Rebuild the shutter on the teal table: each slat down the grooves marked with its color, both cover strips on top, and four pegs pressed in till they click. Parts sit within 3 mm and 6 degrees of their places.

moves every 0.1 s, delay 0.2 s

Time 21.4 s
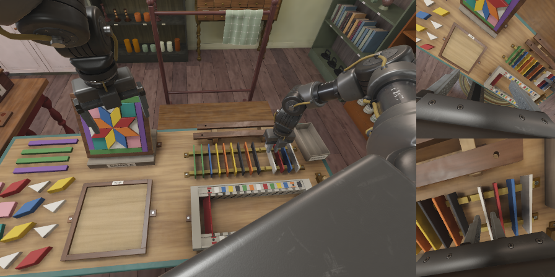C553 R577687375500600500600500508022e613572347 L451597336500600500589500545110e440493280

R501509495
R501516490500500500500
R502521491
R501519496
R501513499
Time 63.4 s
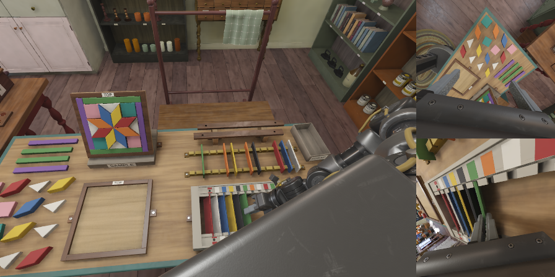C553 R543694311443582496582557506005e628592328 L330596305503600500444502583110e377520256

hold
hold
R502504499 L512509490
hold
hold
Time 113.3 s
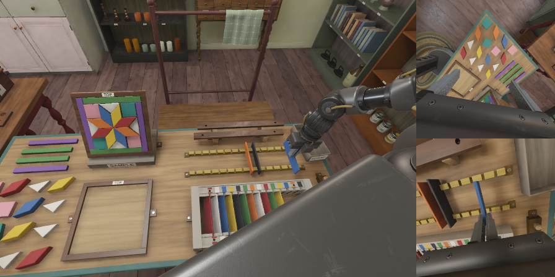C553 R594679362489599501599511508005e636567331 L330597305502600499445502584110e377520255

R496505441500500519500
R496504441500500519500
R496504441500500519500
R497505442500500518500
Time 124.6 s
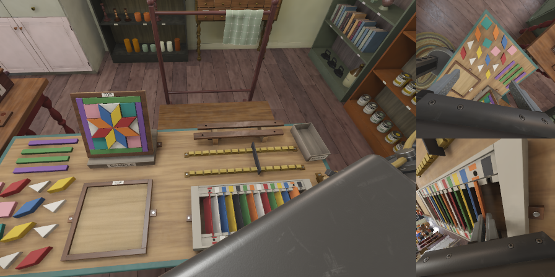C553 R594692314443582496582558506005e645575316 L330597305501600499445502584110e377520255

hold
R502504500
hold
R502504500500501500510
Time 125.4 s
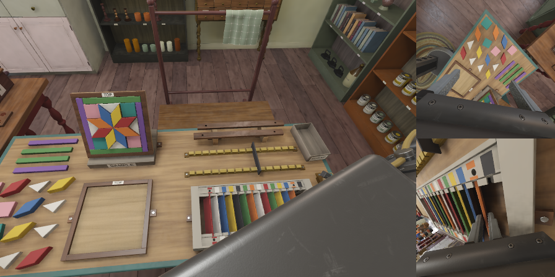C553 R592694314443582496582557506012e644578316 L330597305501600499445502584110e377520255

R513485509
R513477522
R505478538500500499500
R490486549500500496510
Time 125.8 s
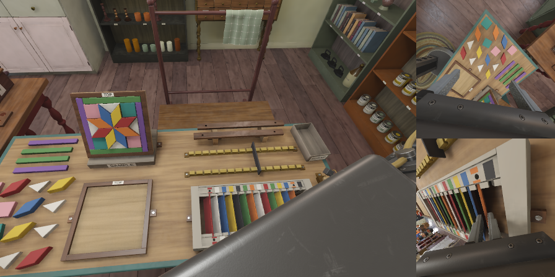C553 R594690316443582496582557506012e645574316 L330597305501600499445502584110e377520255

R478495552500500489500
R470501551501501484500e482500526
R467503549501500482500
R466503548501500482500
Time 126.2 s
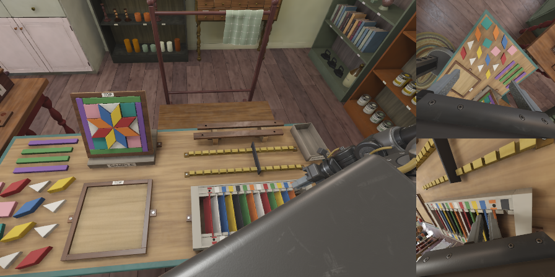C553 R589684335451587496587549506020e646568317 L330596305501600499445502584110e376520255

R465504547501500482500
R465504547502501482500
R466503547501501481500
R467503546501500482500
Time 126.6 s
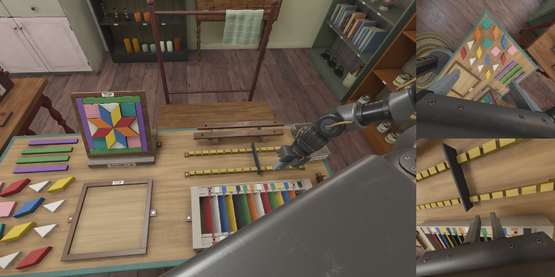C553 R576684354474596498596526507022e636571329 L330596305501600499445502584110e377520255

R469502541501500484500e418507550
R476502530501500488500e429505538
R486502518e449502525
R495503506
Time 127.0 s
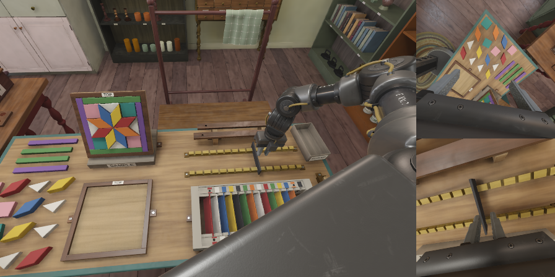C553 R564684371496600500600504507022e616575344 L330596305501600499445502584110e377520255

hold
hold
hold
hold
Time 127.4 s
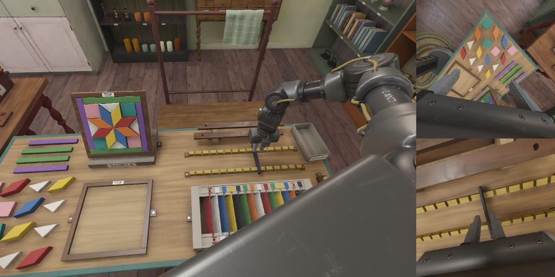C553 R561684374500600500600500507022e608576348 L330596305501600499445502584110e377520255

hold
hold
hold
hold
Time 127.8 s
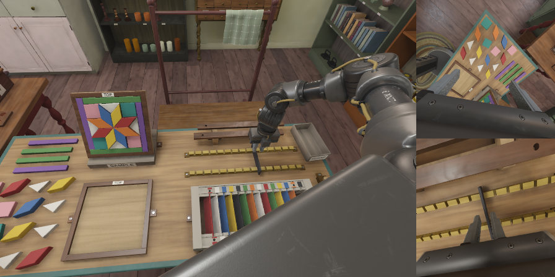C553 R561684374500600500600500507022e609576348 L330597305501600499445502584110e377520255

hold
hold
hold
R500510495
R501517490
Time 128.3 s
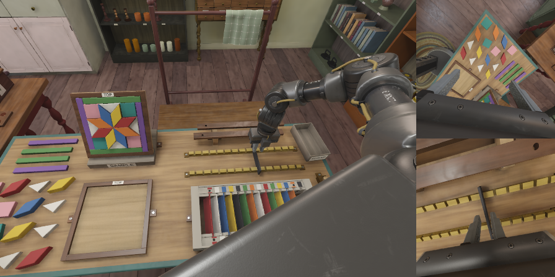C553 R561684374500600500600500507022e608576348 L330596305501600499445502584110e377520255

R501521491
R502519496
R501514499
hold
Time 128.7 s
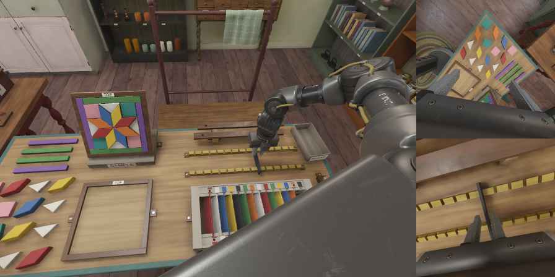C553 R561688371500600500600500507022e608579348 L330597305501600499445502584110e377520255

hold
R501502499500500500478
hold
hold
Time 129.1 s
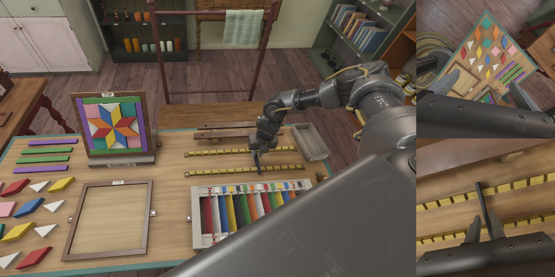C553 R561691371500600500600500507022e607581347 L330597305501600499445502584110e377520255

hold
R501500500
R501486500
R503471498499500501500
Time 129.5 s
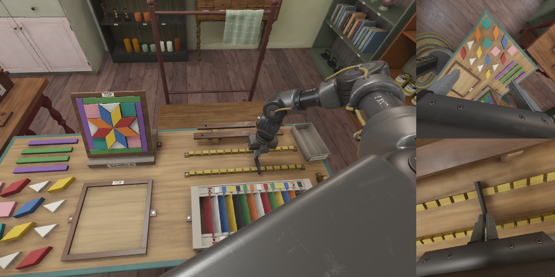C553 R561691371500600501600500507005e607581348 L330596305501600499445502584110e377520255

R511465489500500504500
R522470476500500508500
R531484464500500511500
R536496458499500514500
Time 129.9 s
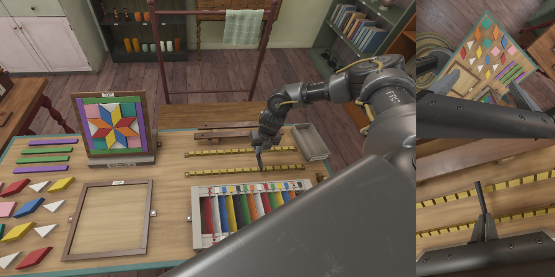C553 R562681370498600501600502507005e613575346 L330597305501600499445502584110e377520255

R538504455499499515500
R539505454500499516500
R537504454500499516500
R536504455500500515500
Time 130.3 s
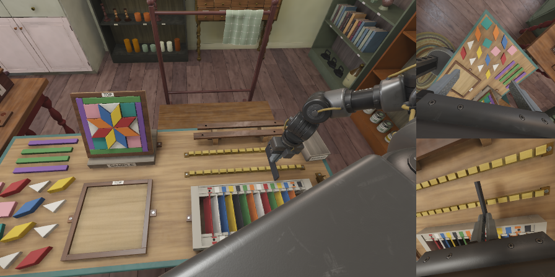C553 R574677355483598501598517508005e634569331 L330596305501600499445502584110e376520255

R537504455500500515500
R538504455500500515500
R538504455500500515500
R537506458500500515500
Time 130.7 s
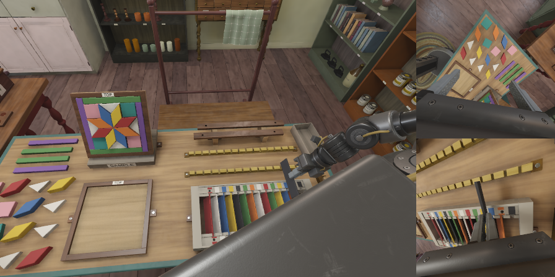C553 R589677337464593502593536509005e648562315 L330597305501600499445502584110e377520255

R532511463500501513500
R526516472500501510500
R515517485500501506500
R507514496
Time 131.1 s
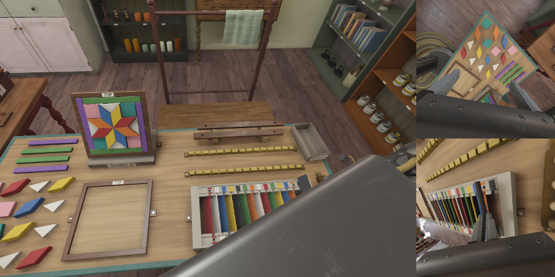C553 R602677320447585502584553511005e652559309 L330596305501600499445502584110e377520255

R503509501
hold
hold
R502505501
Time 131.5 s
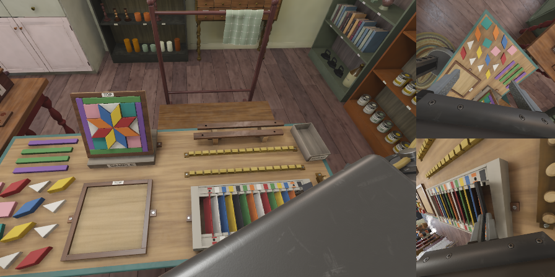C553 R606681315442582502581557511005e650564311 L330597305501600499445502584110e377520255

hold
R502508501
R503513500
R503516499498502500500
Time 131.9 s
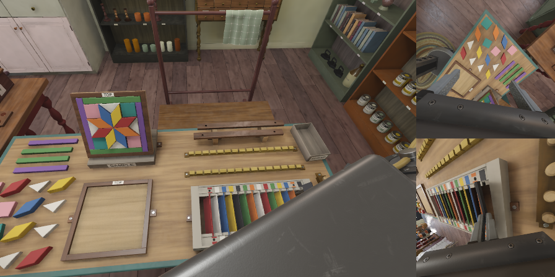C553 R606681316443582502582557511005e650564311 L330597305501600499445502584110e377520255

R502515499495503500500
R500514500494502499500
R496516501495500499500
R495515502
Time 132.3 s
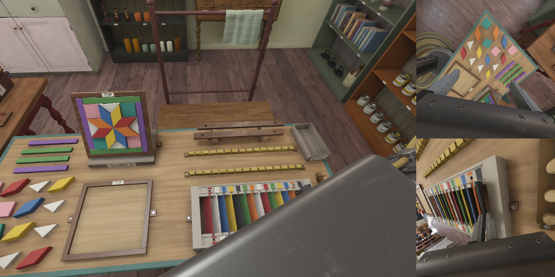C553 R606684315442582500581557508005e649567312 L330597305501600499445502584110e377520255

R498511502
hold
hold
hold
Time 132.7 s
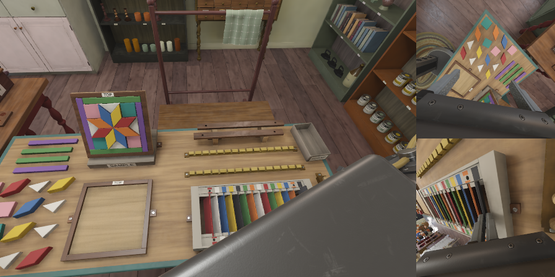C553 R604687315443582496582557506005e648570314 L330597305501600499445502584110e377520255

R502505501
hold
hold
hold
R503506501
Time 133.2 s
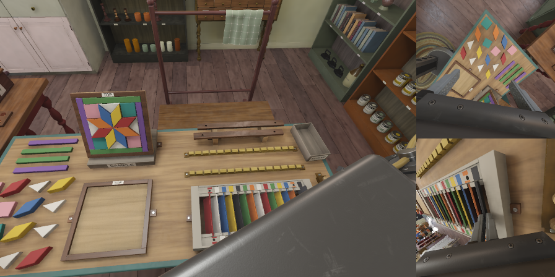C553 R604687315443582496582557506005e648570314 L330597305501600499445502584110e377520255

hold
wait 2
R503505501500501500510
R503505501500501500507
hold
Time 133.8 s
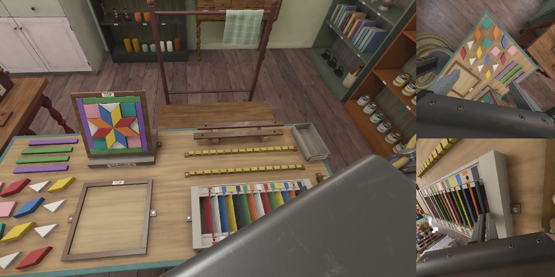C553 R604687315443582496582557506005e648570314 L330597305501600499445502584110e377520255

hold
R503504502
R506500502
R507498502
